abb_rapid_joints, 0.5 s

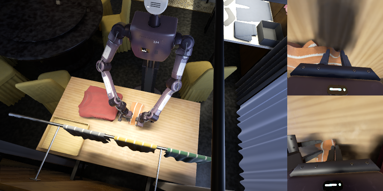R joints 31 25 -58 65 -44 -29 -85, 493 -86 839, 18 28 -94, 0 -96 -29, 3. L joints 40 1 -55 32 -50 -27 -3, 495 -7 816, -1 -31 -95, 100 -1 0, 35. Torso joints 940. Base. Camera 943 78 2265, -45 -5 -89, -20 98 4
T_ROB_R: MoveAbsJ [30.6,24.6,-58.0,65.3,-44.4,-29.0,-85.3], vmax, fine, tool0;
T_ROB_R: g_MoveTo 2.7;
T_ROB_L: MoveAbsJ [39.6,1.3,-55.4,32.1,-50.2,-26.9,-3.0], vmax, fine, tool0;
T_ROB_L: g_MoveTo 34.6;
Set_torso [940.0];
Set_base [0.0,0.0,0.0];

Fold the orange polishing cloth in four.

T_ROB_R: MoveAbsJ [30.7,24.5,-58.0,65.4,-44.5,-29.1,-85.2], vmax, fine, tool0;
T_ROB_R: g_MoveTo 5.4;
T_ROB_L: MoveAbsJ [39.2,1.6,-55.6,32.5,-49.4,-26.8,-3.2], vmax, fine, tool0;
T_ROB_L: g_MoveTo 44.1;
Set_base [0.1,-0.2,0.0];
